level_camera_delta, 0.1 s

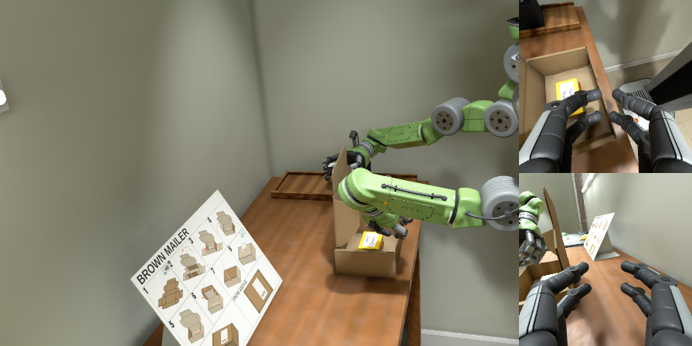R 154 713 1662, -66 10 -75, -75 2 66, 45, tips 18 -31 146, 18 30 147, -18 31 146, -18 -30 147. L 264 740 1334, 41 73 55, 80 0 -60, 14, tips 19 16 144, 18 -13 143, -18 -13 144, -18 13 144. Base. Camera 1638, -4 38 92, 99 12 0

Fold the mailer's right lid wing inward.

R500500500500500500501t500500500i500500500m500500500r500500500 L507504551487498509502t500504502i500493503m500493503r500507503 B500500500
